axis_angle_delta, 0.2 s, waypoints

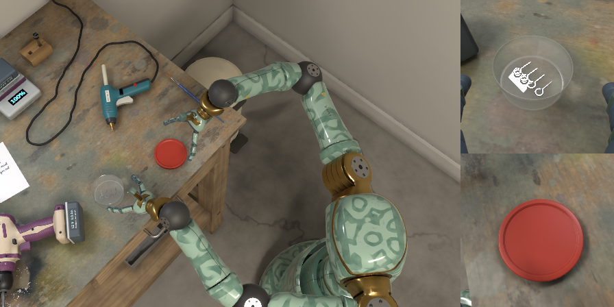R 483 -284 60, 66 36 -66, 48 -88 0, 83, tips 0 -58 91, 0 57 92. L 616 -151 65, 72 -53 -46, -59 -81 0, 83, tips 0 47 97, 0 -46 98. Camera 453 342 1328, -7 -42 -91, -100 8 4

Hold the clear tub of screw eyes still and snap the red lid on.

right position: 0.7 0.4 -2.0; thumb: 0.0 0.2 0.1; index: 0.0 -0.3 0.1
left position: 1.6 -0.9 -1.7; rotation: 0.22 -0.97 -0.05 0.2; gripper: 8.3; thumb: 0.0 0.1 -0.1; index: 0.0 -0.2 -0.1
